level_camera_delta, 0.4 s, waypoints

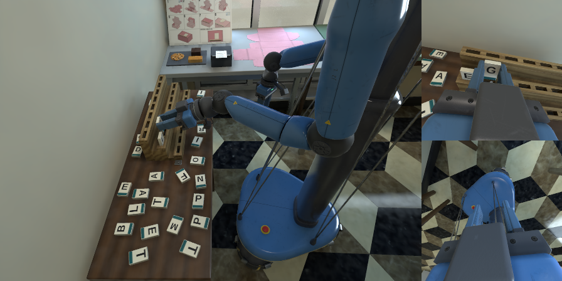R 206 685 839, -7 100 1, 67 4 74, 44. L -193 522 577, -94 34 1, 1 0 100, 31. Base. Camera 1489, -4 73 68, 100 5 0

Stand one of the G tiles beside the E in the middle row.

R500500500 L508515501500500520485 B500500500
